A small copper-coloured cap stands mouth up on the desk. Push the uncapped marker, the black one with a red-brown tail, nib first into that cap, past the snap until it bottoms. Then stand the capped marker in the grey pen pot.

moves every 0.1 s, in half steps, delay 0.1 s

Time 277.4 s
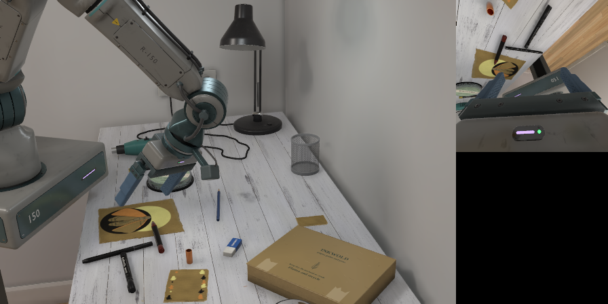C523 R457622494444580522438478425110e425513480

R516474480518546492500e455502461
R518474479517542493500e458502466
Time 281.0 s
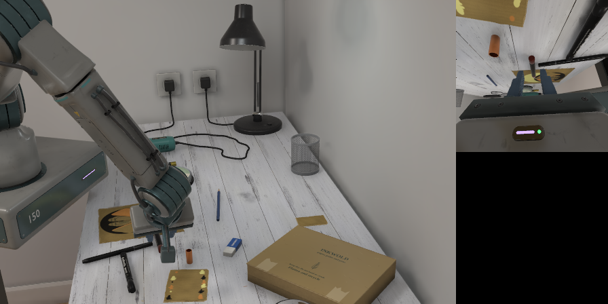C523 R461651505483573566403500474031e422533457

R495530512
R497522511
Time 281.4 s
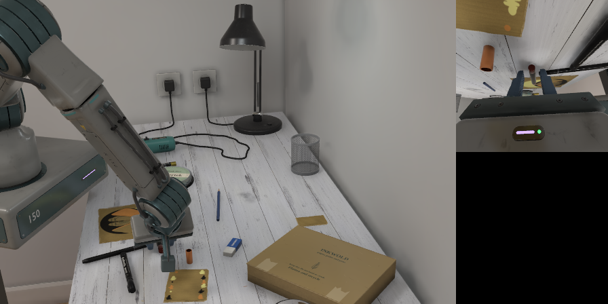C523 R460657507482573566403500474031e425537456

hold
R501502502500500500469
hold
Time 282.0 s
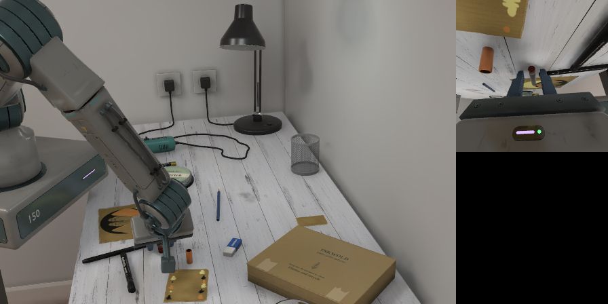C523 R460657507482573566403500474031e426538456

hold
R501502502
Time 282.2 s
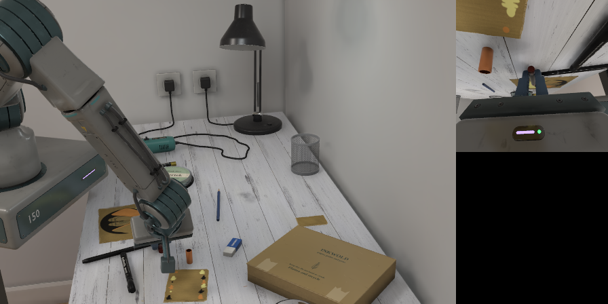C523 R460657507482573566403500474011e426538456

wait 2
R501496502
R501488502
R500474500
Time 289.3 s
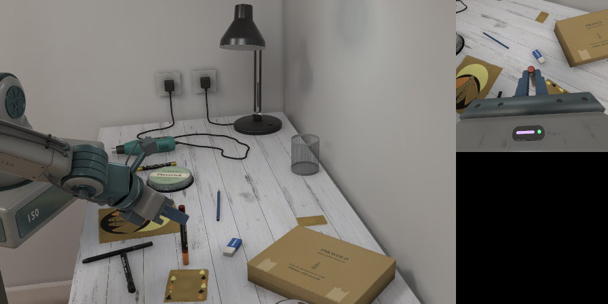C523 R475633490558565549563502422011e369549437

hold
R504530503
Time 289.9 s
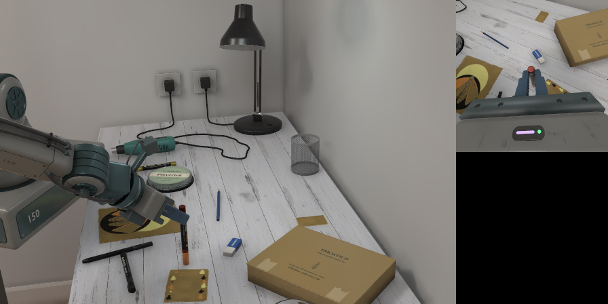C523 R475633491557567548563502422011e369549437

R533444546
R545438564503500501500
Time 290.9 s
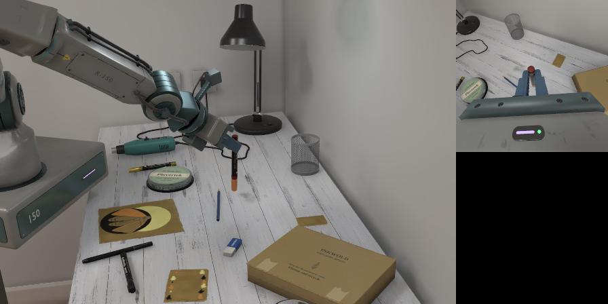C523 R502612529554564554565510424011e406526454

R569480590507498501500
R567482591507498501500
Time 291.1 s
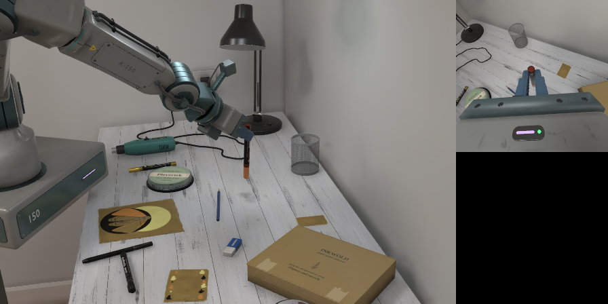C523 R509610538553563556565512425011e415525459

R567484591507498501500
R567486591509498500500
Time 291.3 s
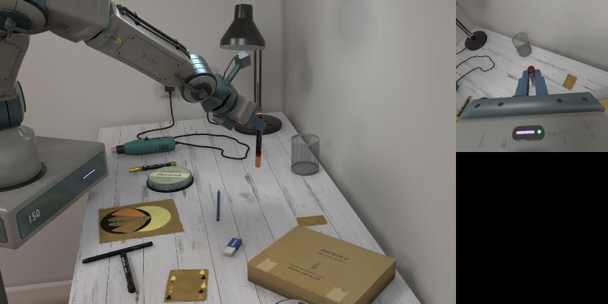C523 R516609547552562558566514426011e424524465

R570488592509498500500
R570490592509498500500
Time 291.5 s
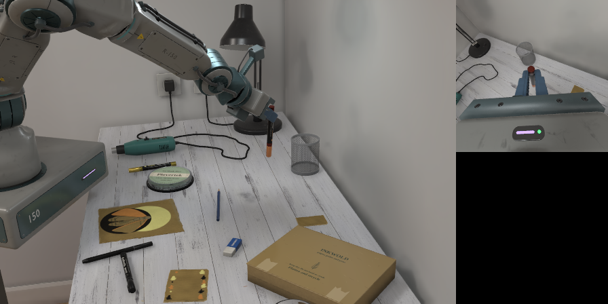C523 R523607557551560561566517427011e432526470

R567492591507498501500
R561496580507498501500
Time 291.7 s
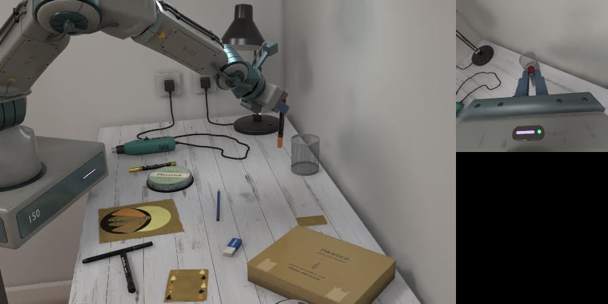C523 R530607566551559563567519428011e439528476

R553498567506498499500
R539502545504498500500
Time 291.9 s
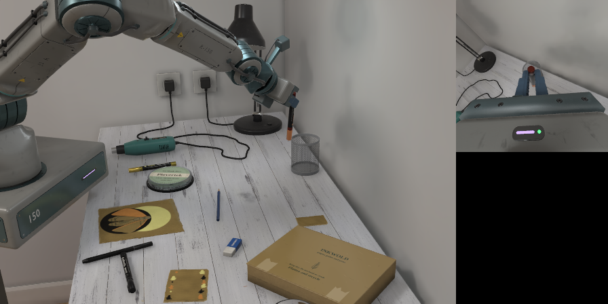C523 R536606575550558565568521429011e446531482

R523502529
R510500513
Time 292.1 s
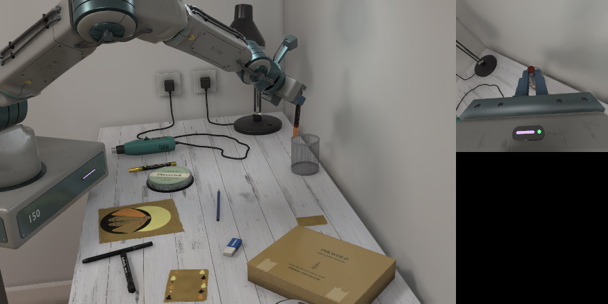C523 R539607579549557566568522430011e450534486

hold
R500500500
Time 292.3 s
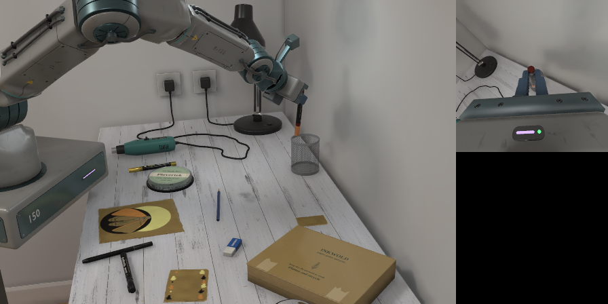C523 R540607580549557566568522430011e452534487

hold
R501500502
R507498505
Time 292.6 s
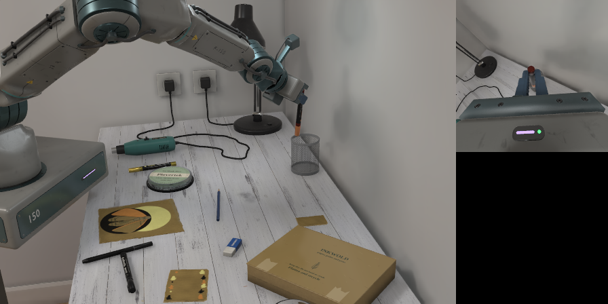C523 R540607580549557566568522430011e452534487

R515498510
R528506521502500499500
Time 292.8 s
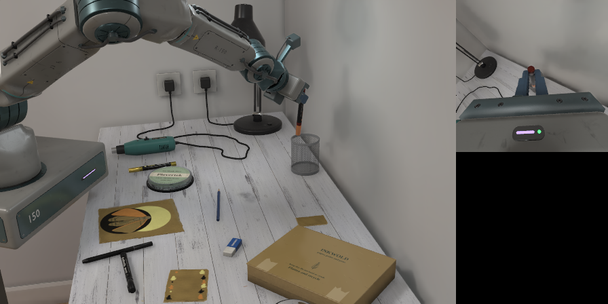C523 R541607581549557566568522430011e452534488

R538518527
R532542525
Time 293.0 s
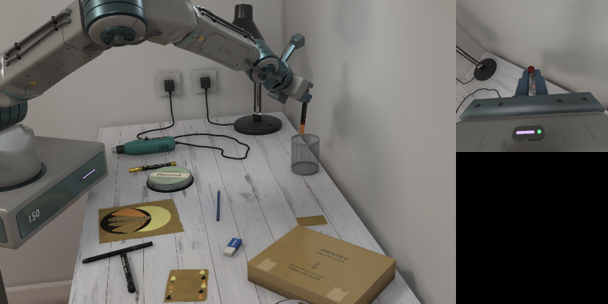C523 R544608583549556566568522430011e454536489

R520562516
R508574510
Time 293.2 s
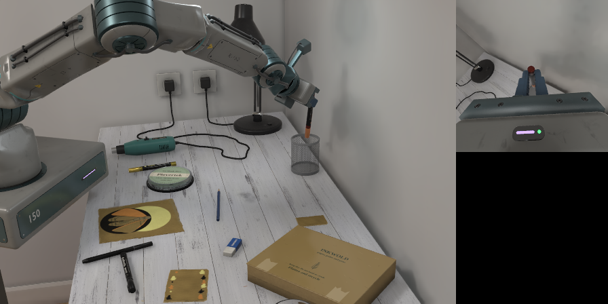C523 R547613586549556566568522430011e457540492

R501578506
R496572509
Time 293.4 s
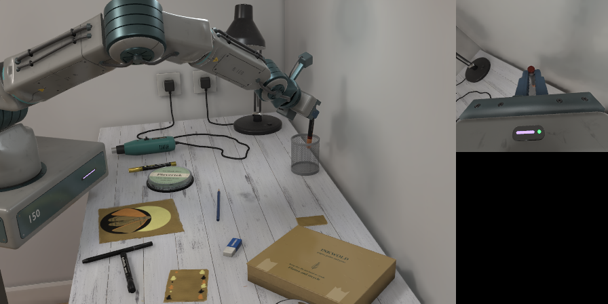C523 R548621587550556566568522430011e460545493

R496562509
R498546508
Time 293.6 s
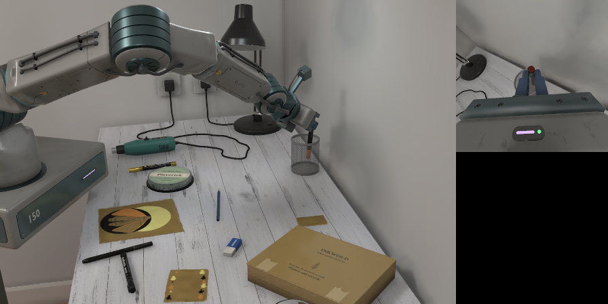C523 R547628588550556566568522430011e463549494

R498530505
R497518504
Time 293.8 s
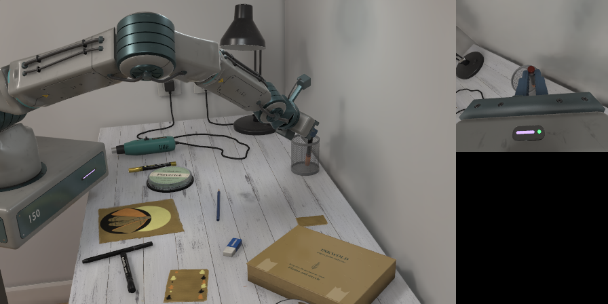C523 R547633588550556566568522430011e464552494

R498510501
R500506500
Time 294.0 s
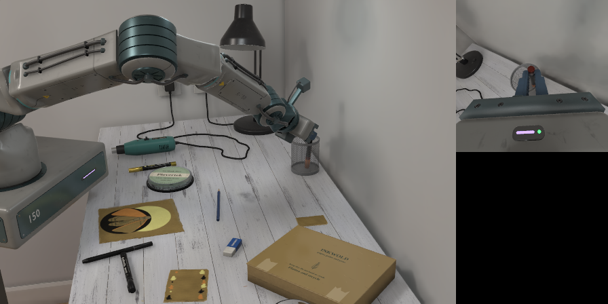C523 R547634589550556566568522430011e465554495

hold
hold
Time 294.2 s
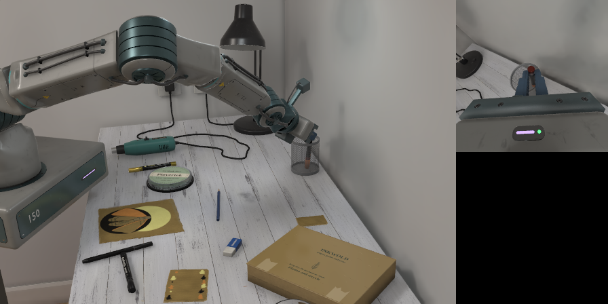C523 R547634589550556566568522430011e465554495

R499504498500500500517
hold
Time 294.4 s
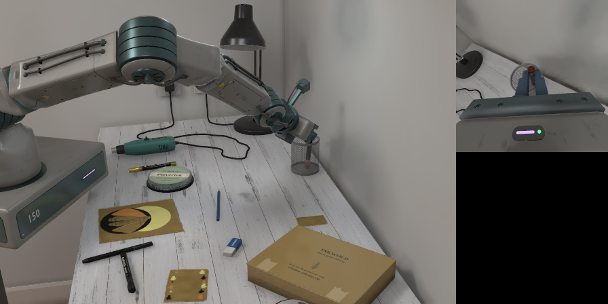C523 R547634589550556566568522430011e465554495

hold
hold
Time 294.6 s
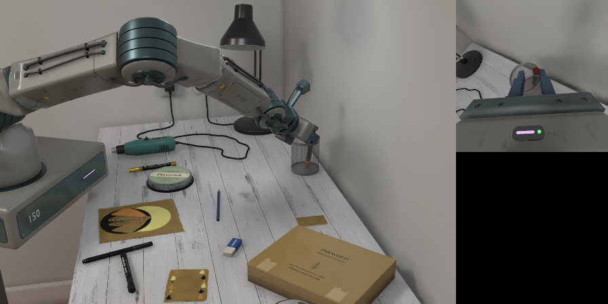C523 R547635588550556566568522430028e465555494

R500498500
R498496497
R491490489
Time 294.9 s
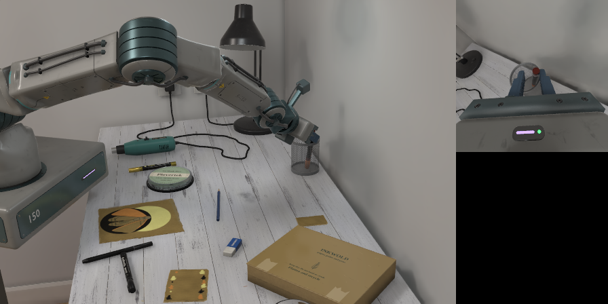C523 R547635589550556566568522430028e465554495

R484480479
R473466467
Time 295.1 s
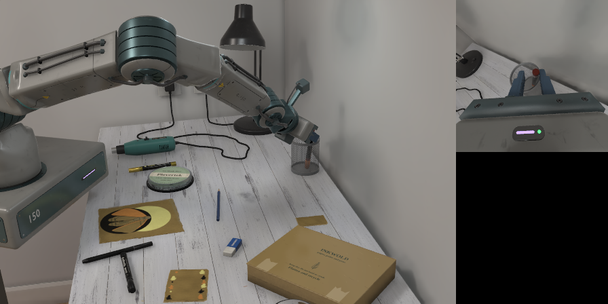C523 R546634588550556566568522430028e464554494

R459452452
R451446445500500500531
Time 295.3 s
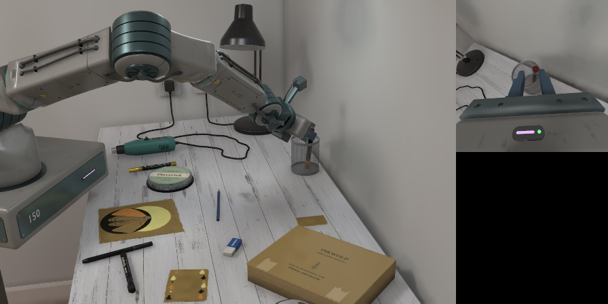C523 R544631585550556566568522430028e462550491

R452450447
R462462461500500500540
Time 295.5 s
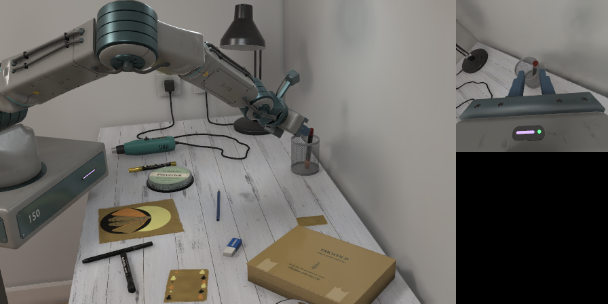C523 R539625579550556566568522430028e457545485

R474476473501500502522
R486486487
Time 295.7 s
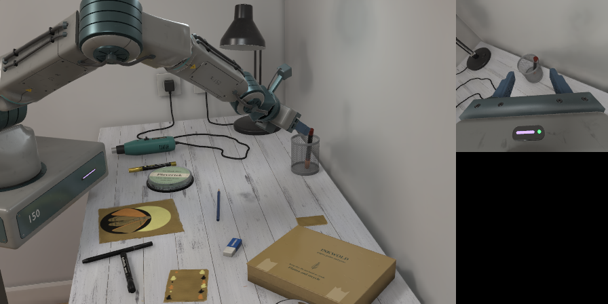C523 R535621574550556566568522430068e452541481

hold
hold
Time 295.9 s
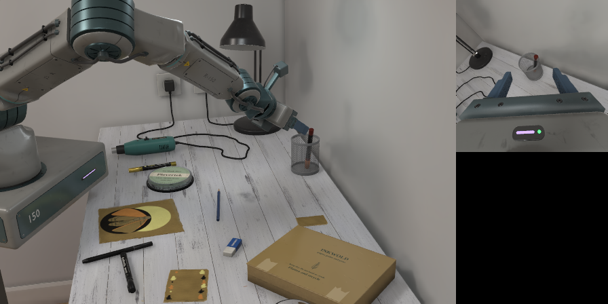C523 R533619573550556566568523430080e450540479

R500500500
hold
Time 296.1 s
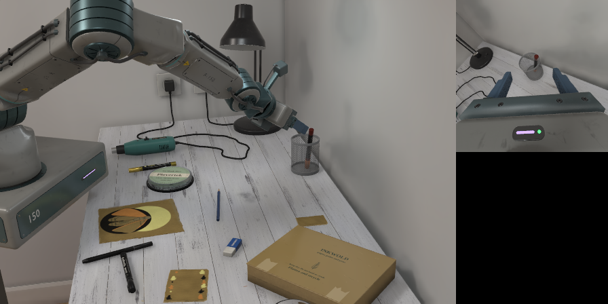C523 R533619573550556566568523430080e450540479

hold
hold
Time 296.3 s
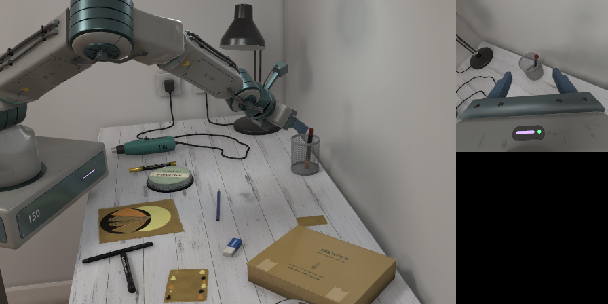C523 R533619573550556566568523430080e450540479

hold
hold
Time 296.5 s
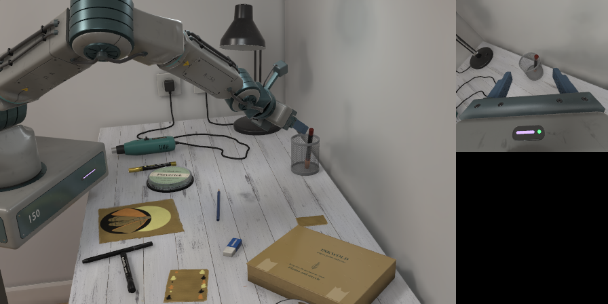C523 R533619573550556566568523430080e450540479

hold
hold
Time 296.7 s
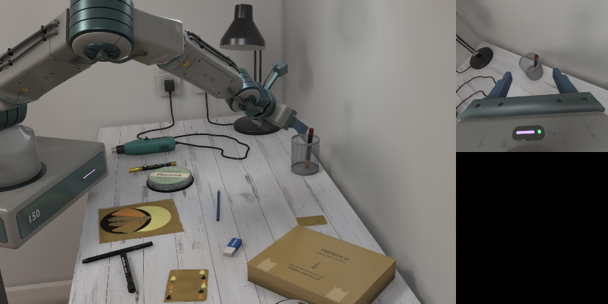C523 R533619573550556566568523430080e450540479

done
